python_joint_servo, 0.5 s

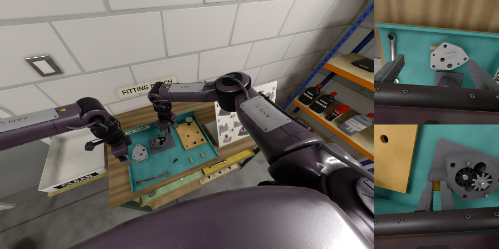R joints 86 6 -109 60 -71 6 -62, 556 -34 878, 0 0 -100, -47 88 0, 11. L joints 98 41 -114 106 -70 1 70, 455 177 929, 0 -1 -100, 99 11 0, 110. Torso joints 783. Base. Camera 129 -20 1487, 58 -18 -79, -29 -96 0
right.servo_j([1.498, 0.101, -1.908, 1.048, -1.234, 0.103, -1.086])
right.gripper.move(0.011)
left.servo_j([1.716, 0.712, -1.993, 1.842, -1.219, 0.014, 1.219])
left.gripper.move(0.110)
torso.move(0.783)
base.move(0.000, 0.000, 0.000)

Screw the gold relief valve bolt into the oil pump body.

right.servo_j([1.471, 0.109, -1.853, 1.040, -1.265, 0.050, -0.053])
right.gripper.move(0.000)
left.servo_j([1.719, 0.713, -1.991, 1.843, -1.222, 0.017, 1.220])
torso.move(0.782)
